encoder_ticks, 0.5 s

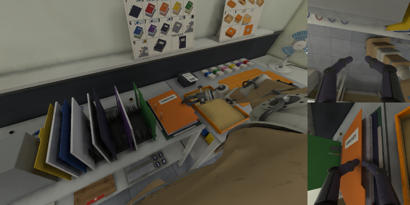R joints 42 68 -111 43 47 53 -106, 395 -530 47, 61 58 -53, -14 -59 -80, 0, tips 0 -6 143, 0 7 145. L joints 162 46 -146 110 -81 41 -137, 318 409 348, 0 0 -100, 0 -100 0, 30, tips 0 24 146, 0 -23 147. Torso joints 540. Base. Head -37 46. Camera 82 -49 605, 56 -41 -72, -60 -80 0
2530,2818,788,2532,2580,2648,847,0,0,-6,143,0,7,145,3893,2575,382,3297,1123,2512,491,30,0,24,146,0,-23,147,540,0,0,2048,1632,2570

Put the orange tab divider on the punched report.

2732,2854,532,2624,2548,2562,796,16,0,-17,145,0,18,146,3892,2575,382,3297,1123,2512,491,30,0,24,146,0,-23,147,540,0,0,2048,1633,2570
